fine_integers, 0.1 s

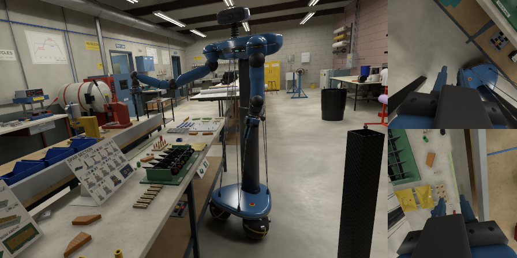R 618 -599 1209, 15 9 -98, 50 -87 0, 36. L 423 350 1002, 31 -14 -94, -43 -90 0, 27. Base. Camera 1578 1134 1434, -65 -72 -25, -72 69 -9
61760,-59872,120864,-29789,-7962,-2626,3593,42317,35010,100245,29532,-6611,5201,2652,0,0,0

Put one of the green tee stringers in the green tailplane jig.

61777,-59793,120896,-29796,-7964,-2627,3593,42337,35085,100208,29525,-6609,5192,2652,-312,-668,149
